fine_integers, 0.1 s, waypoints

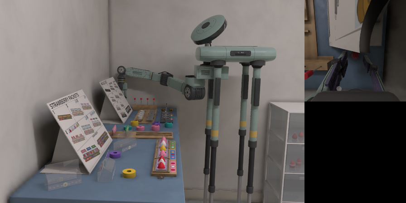R 774 -287 67, 0 21 -98, 100 0 0, 44. Base. Camera 381 1952 447, 7 -98 -16, -100 -7 1
77447,-28732,6692,-21081,-21114,-2227,4380,0,0,0

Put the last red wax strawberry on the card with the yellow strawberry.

77549,-28730,4921,-21082,-21120,-2237,4376,-54,32,0
